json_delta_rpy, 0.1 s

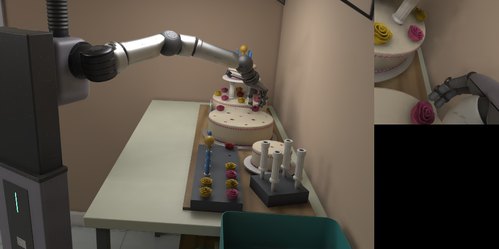R 625 -468 122, 0 0 -100, 92 -39 0, 36, tips 13 15 104, 20 63 105, 5 63 105, -8 35 50. Base. Camera -799 -1044 547, 80 51 -32, 54 -84 3

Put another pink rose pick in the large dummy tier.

{"arm": {"position": {"x": -10.1, "y": -2.9, "z": 12.3}, "rotation": {"roll": 0.0, "pitch": 0.0, "yaw": -0.2}, "grip": 0.46, "ring": {"ring_x": 0.0, "ring_y": -0.4, "ring_z": 1.5}}}
